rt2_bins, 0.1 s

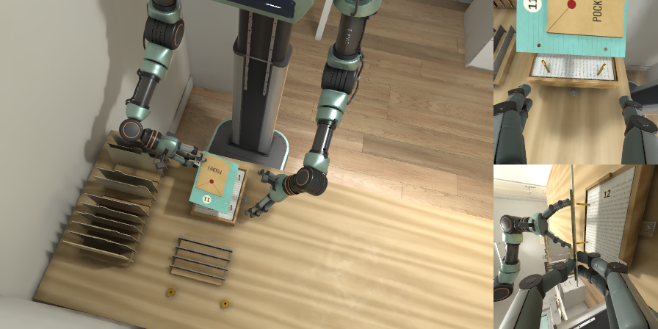R 379 -53 136, -9 91 -41, 9 -40 -91, 0, tips 0 -9 144, 12 7 146, -12 7 146. L 404 148 81, 6 -61 -79, -100 -9 0, 126, tips 0 75 145, 12 -74 147, -12 -74 147. Base. Camera 854 205 1245, -42 -9 -90, -32 95 5

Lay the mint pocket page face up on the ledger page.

0 128 128 128 127 130 128 254 128 128 128 128 128 128 128 128 128 128 128 128 128 128 128 0 128 128 128 128 128 128 128 128 128 128 128 128
